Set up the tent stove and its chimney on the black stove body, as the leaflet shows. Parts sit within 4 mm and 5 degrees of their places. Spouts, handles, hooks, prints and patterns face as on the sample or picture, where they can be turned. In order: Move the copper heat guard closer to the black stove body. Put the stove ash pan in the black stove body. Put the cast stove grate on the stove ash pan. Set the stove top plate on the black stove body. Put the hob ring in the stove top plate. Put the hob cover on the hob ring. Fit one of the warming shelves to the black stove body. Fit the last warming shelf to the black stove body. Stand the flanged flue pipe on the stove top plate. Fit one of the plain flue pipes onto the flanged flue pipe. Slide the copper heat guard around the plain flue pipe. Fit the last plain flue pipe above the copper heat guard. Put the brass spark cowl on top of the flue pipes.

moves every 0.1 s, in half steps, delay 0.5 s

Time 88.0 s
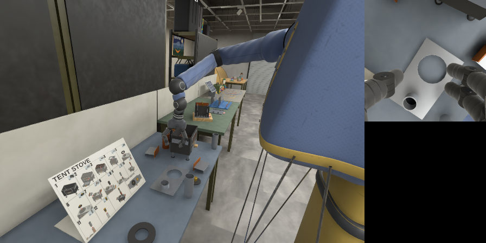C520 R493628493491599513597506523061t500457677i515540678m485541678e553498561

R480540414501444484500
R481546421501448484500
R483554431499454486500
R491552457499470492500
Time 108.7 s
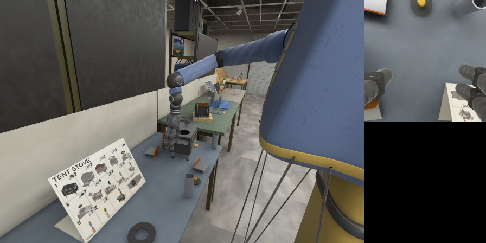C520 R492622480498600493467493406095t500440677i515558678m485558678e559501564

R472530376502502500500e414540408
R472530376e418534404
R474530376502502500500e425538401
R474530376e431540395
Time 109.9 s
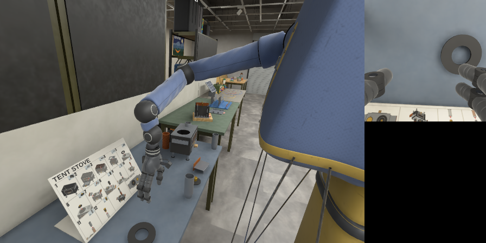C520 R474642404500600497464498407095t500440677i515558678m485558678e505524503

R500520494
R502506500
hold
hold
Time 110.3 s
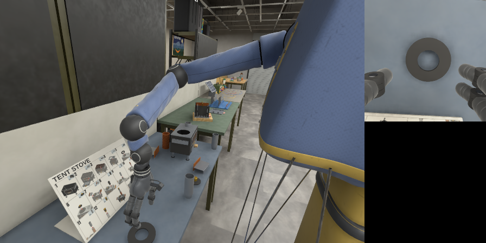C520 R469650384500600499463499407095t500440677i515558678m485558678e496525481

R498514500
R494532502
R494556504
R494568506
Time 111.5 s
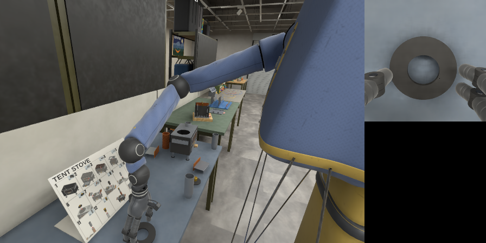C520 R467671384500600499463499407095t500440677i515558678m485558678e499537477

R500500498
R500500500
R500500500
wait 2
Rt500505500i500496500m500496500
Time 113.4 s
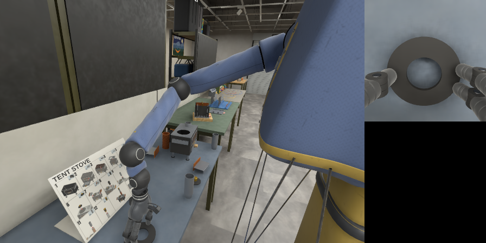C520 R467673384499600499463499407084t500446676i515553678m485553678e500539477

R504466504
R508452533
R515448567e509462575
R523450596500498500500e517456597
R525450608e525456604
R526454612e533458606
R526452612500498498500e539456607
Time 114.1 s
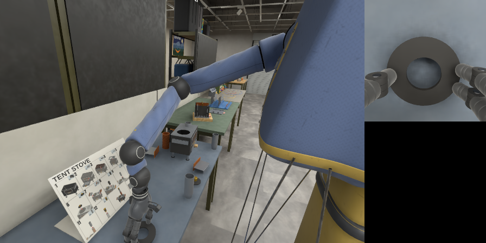C520 R467669385499600499463498407084t500446676i515553678m485553678e500536481

R526454612e543456603
R527452610e547452601
R527452610502498500500e551450598
R527452610e558454594
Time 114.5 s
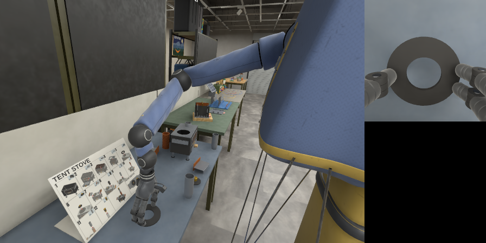C520 R472659405499600498464498407084t500446676i515553678m485553678e505527502

R527452610500498498500e564454593
R527452610500498498500e566450589
R524452612e570448585
R527452610502498500500e577454581
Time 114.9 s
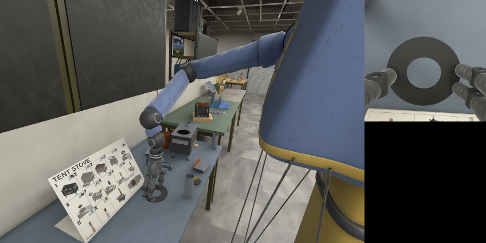C520 R478650429499600498465498406084t500446676i515553678m485553678e515517524

R525452610502496500500e579450578
R527452610e583456572
R525452610500498498500e584454566
R527454610500498498500e590456564
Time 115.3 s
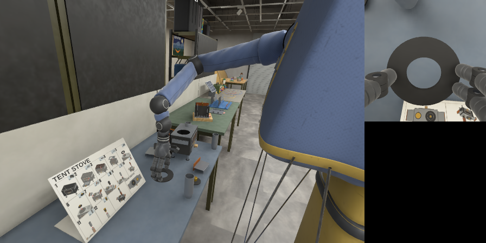C520 R484641452499600498466498406084t500446676i515553678m485553678e530506543

R526454612e592460558
R526456612502498500500e594462555
R527458610e591466546
R526458612502498498500e589464542
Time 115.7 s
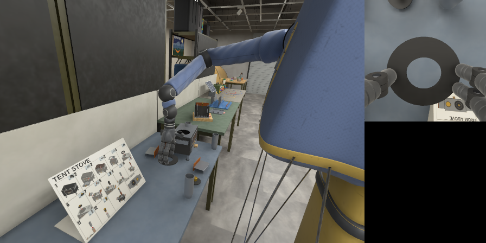C520 R489632476499600498468498405084t500446676i515553678m485553678e548496558

R528460614502498498500e592468538
R528462614e588474532
R528466614502498500500e586476530
R528470616e585484524
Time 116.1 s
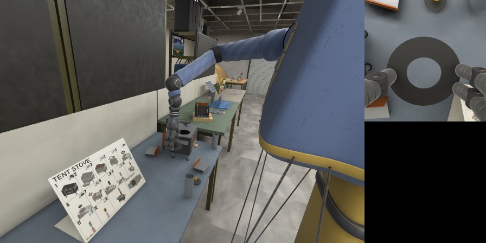C520 R495623499499600498470498405084t500446676i515553678m485553678e567488569

R528476616500498500500
R526486614e569490515
R525508600e547500511
R518524581e530508506
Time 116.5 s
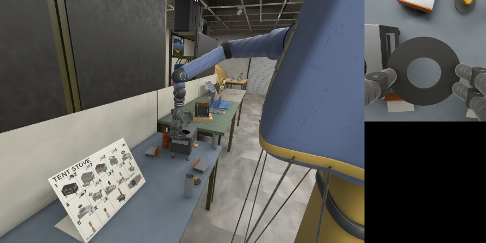C520 R501616523499600498471498404084t500446676i515553678m485553678e586482576

R513536545502498498500
R505534514
R500518498
hold
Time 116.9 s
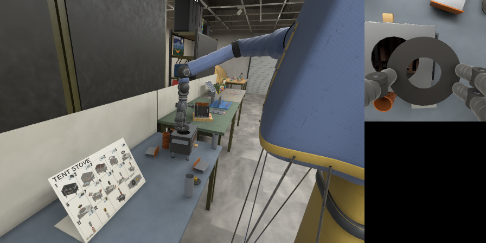C520 R506613548499600498472497404084t500446676i515553678m485553678e601480579

hold
hold
hold
hold
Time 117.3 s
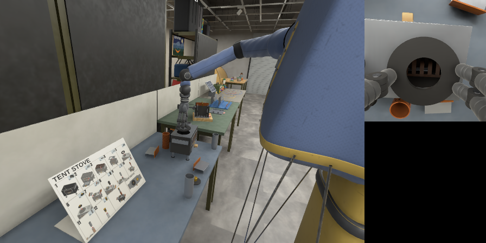C520 R509621557500600498473498404084t500446676i515553678m485553678e601483579

R498494496
hold
hold
hold
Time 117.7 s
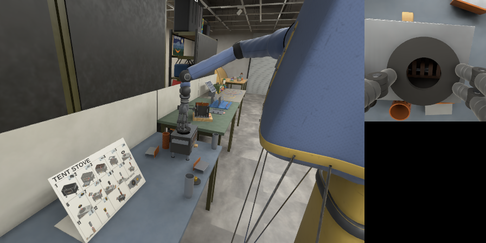C520 R509621557500600498473498404084t500446676i515553678m485553678e602483579

R502496496
R506500496502502502500
R508502497
R508504497
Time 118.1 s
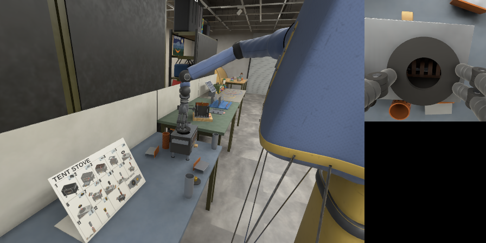C520 R508621556500600498473498404084t500446676i515553678m485553678e601483579

R504504494
R502504494
R502504496
R502504498
R502504498
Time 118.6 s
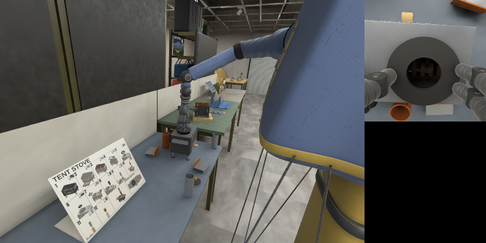C520 R509622556499600499472499404084t500446676i515553678m485553678e602483580

R500504496
R500506496
R500506498
R502502498
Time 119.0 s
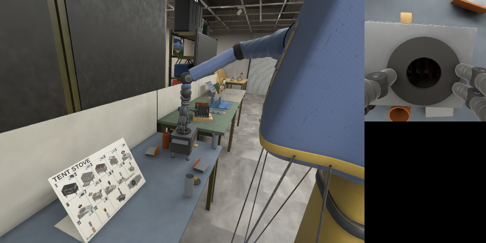C520 R510625556499600499472499404084t500446676i515553678m485553678e602485579

R502494498
hold
hold
hold
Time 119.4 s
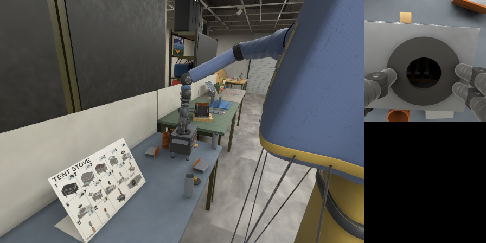C520 R510627556499600499473499404084t500446676i515553678m485553678e601486579

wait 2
R500496498
Rt500524497i500481498m500481498
Rt500510500i500493500m500493500
Rt500497500i500503500m500503500
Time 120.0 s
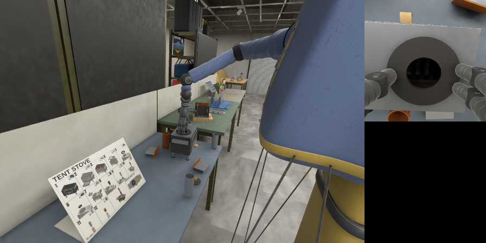C520 R510627556499600499472499404084t500446676i515553678m485553678e602486579

Rt500494500i500505500m500505500
Rt500493500i500505500m500506500
Rm500504500
Rt500499500i500501500m500501500
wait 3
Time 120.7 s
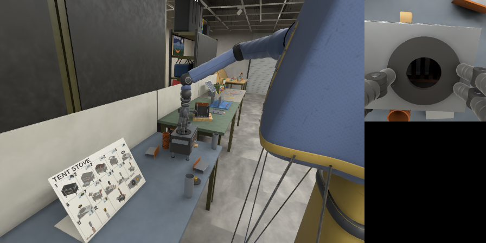C520 R510627556499600499472499404092t500442677i515557678m485557678e602486579

R502484494
R503468488
R511462459
R521470421500502500500
R529482392500504500500e496500500
R532492378500504500500e482504497
R533502372500504498500e470512496
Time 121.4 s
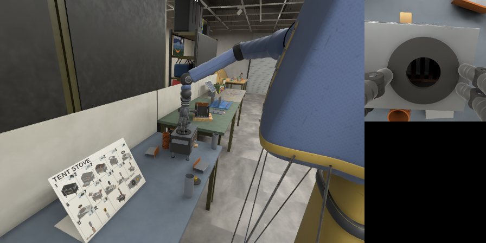C520 R510624555499600499472499404095t500441677i515558678m485558678e603485580

R533510372500504498500e459522491
R533516374498504498500e453526489
R533520372498504500500e445530484
R535528372500504500500e433536479
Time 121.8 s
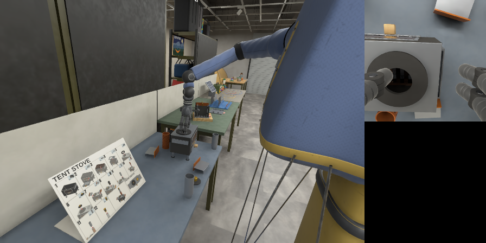C520 R515620536498600500470499405095t500441677i515558678m485558678e602484579

R535534376500504500500e428540475
R532546382498504498500
R530560388498504498500
R525574405500504500500
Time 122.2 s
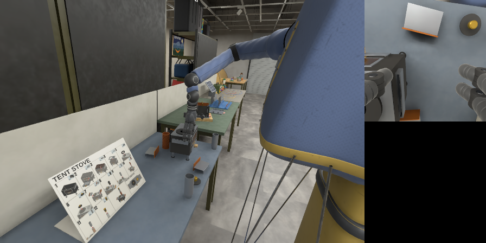C520 R521623510499600500467500406095t500441677i515558678m485558678e590489577

R519586427500504500500e454576467
R513580457e478562476
R507560480e499544490
R502532496e512524501
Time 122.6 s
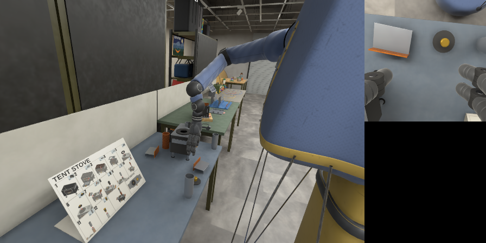C520 R528633485500600500464500407095t500441677i515558678m485558678e573499570

R502510498e512506505
R500498498
hold
Rt500503500i500498500m500498500
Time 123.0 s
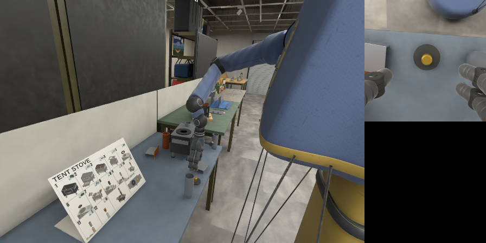C520 R530649475501600500463501407095t500441677i515558678m485558678e565513564

R500508498t500511500i500489500m500489500
R500520498t500512500i500488500m500488500
R500530498t500511500i500488500m500488500
R500532498t500511500i500488500m500488500
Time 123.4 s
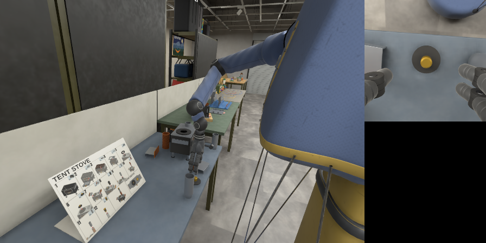C520 R530651475500600500463500407095t500441677i515558678m485558678e565514564

R502532498t500511500i500488500m500488500
R500532500t500512500i500488500m500488500
R500532498t500502500i500498500m500498500
R500532498t500510498i500492498m500492498e502516496
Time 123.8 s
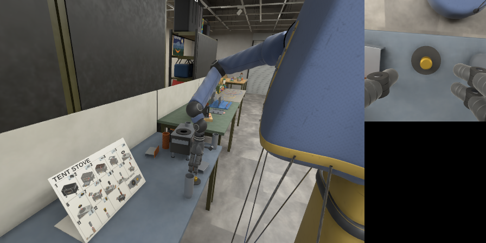C520 R530655475500600500463500407073t500452677i515547678m485547678e565516563

R500532498t500504500i500496500m500496500
R502532498t500510498i500492499m500492499
R502530498t500500501i500500501m500500501
R502528498i500500501m500500501
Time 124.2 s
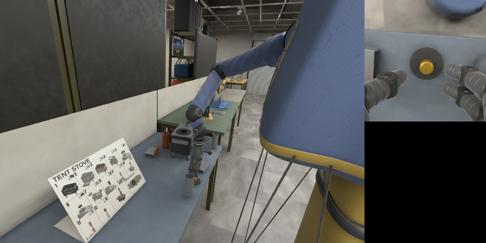C520 R530662475500600500463500407049t500464677i515535678m485535678e566521562

R500516496m500501500
R500506498
hold
hold
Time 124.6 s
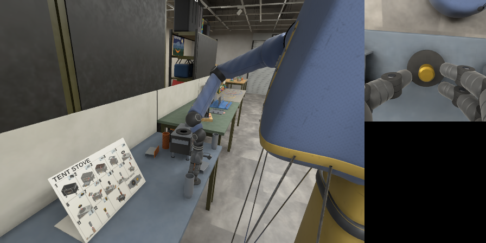C520 R530670475500600500463500407036t500471675i515529678m485529678e565525561

hold
hold
hold
R502498498
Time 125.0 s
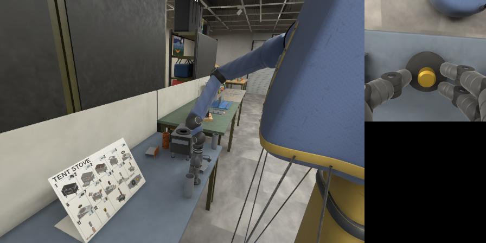C520 R530672475500600500463500407040t500468677i515531679m485530678e566527560

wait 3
Rt500505500i500494499m500496500
hold
Rt500505500i500494500
Rt500505500i500495500m500496500
Rt500505500i500495500m500496500
Rt500505500i500495500
Rt500505500i500495500m500496500
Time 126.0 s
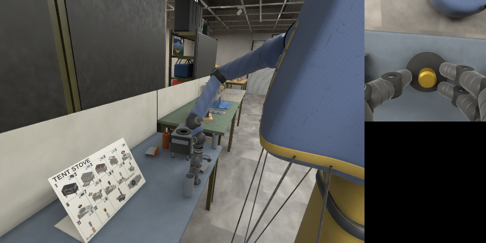C520 R530672475500600500463500407033t500472677i515527678m485528678e566527560

Rt500505500i500495500m500496500
Rt500505500i500498500
Rt500500499i500500499m500496501
Rt500499499i500500499m500496500
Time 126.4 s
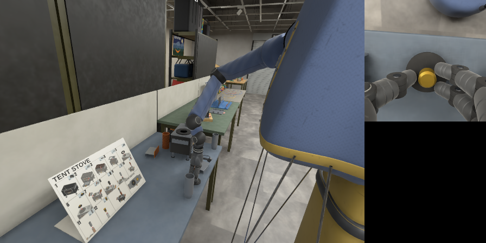C520 R530672475500600500463500407023t500477677i515521678m485524678e566527560

Rt500504499i500497499m500499500
Rt500515495i500489497m500493497
Rt500522492i500484495m500488495
Ri500484494m500487494
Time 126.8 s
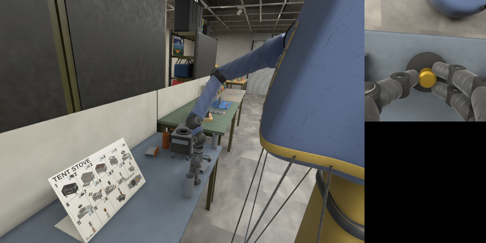C520 R530672475500600500463500407018t500480677i515520679m485520678e566527560

Rm500487495
Ri500483494
hold
hold
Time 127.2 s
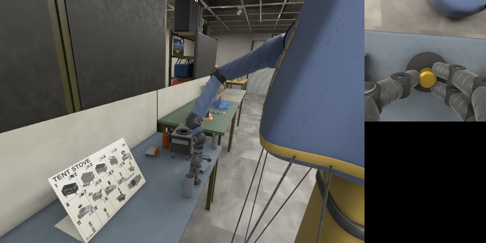C520 R530672475500600500463500407014t500482676i515519678m485519678e566527560

R502478496
R502456500
R497428512t500519491m500486494e509450521
R492408528t500518492m500487495e516432529
R487398547500498500500t500520491i500481493m500485495e533420538
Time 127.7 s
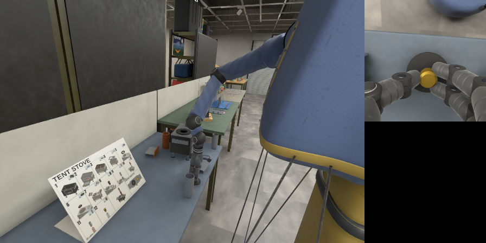C520 R530672475500600500463500407013t500483676i515519678m485518677e566527560

R484402565500496500500t500523489i500479491m500484493e547420539
R479406579t500525487i500477490m500482492e557418540
R478412583500496498500
R476416587
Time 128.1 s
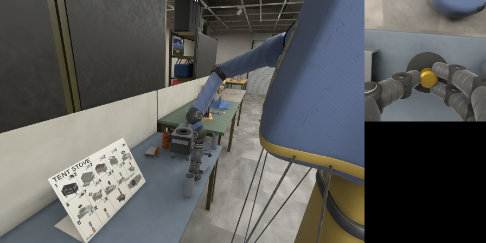C520 R530659478500600500463500407013t500483676i515519678m485518677e568518564

R476420591502496498500t500525488
R475424595502496500500
R475426595502496500500e561444520
R475430597e555450516
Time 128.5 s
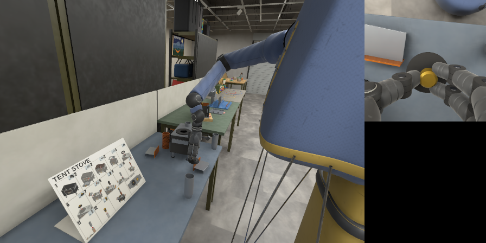C520 R526641494500600499465499406012t500483676i515519678m485517677e579501572

R473436598500496498500e551458514
R473442602500496498500e547462511
R473446606502496500500
R473456608
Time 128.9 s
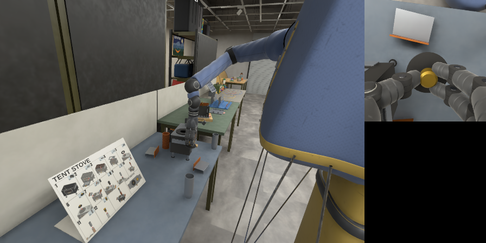C520 R521625514500600500468500405012t500484676i515519678m485517677e592489577

R475472607502498500500
R476502593502498500500
R481532573502498500500e492512499
R491544539502498500500e484516499
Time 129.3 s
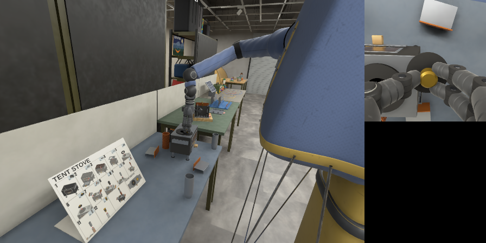C520 R515613536500600499470499404012t500484676i515519678m485517677e602481580

R497536514
R502520496
hold
hold
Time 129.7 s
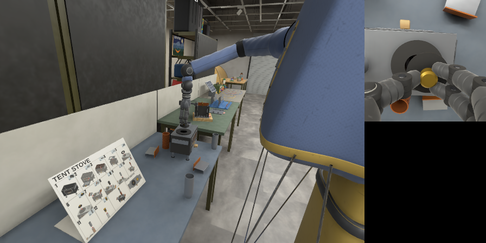C520 R511614555500600499472499404012t500484676i515519678m485517677e604480580

hold
R498500500492500493500
R496504504487500489500
R494506504483500487500
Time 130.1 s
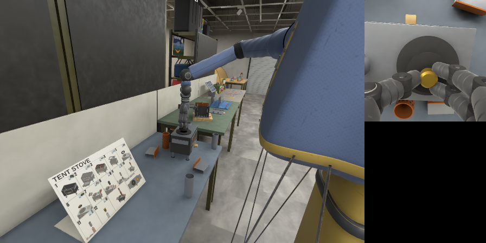C520 R510619557500600500472500404012t500484676i515519678m485517677e603482580

R498506502483500487500
R498502500
hold
hold
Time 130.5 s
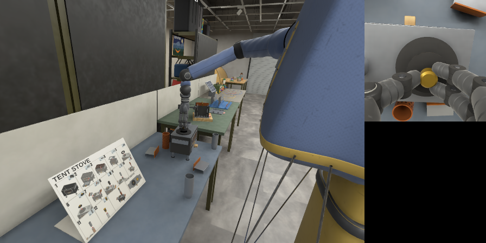C520 R510620558504600495473496404012t500484676i515519678m485517677e600483579

R502494496500500500500
hold
hold
R502498498502500504500
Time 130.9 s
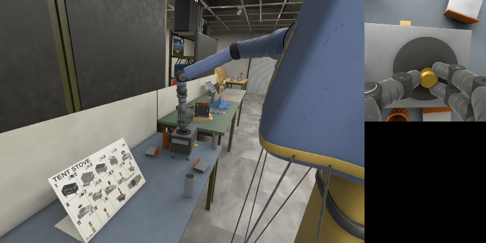C520 R509622558509599487472490404012t500484676i515519678m485517677e596484578

R504502496503500508500
R506502496503500512500
R504502496503500512500
R504502496
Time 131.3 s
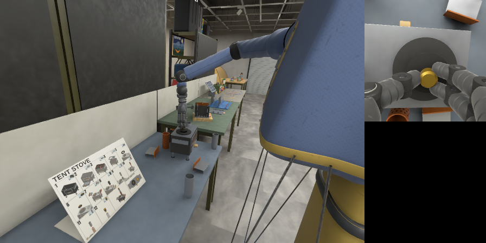C520 R509622558510599487472490404012t500484676i515519678m485517677e596484578

R502504496
R498504496
R498504496
R500504498
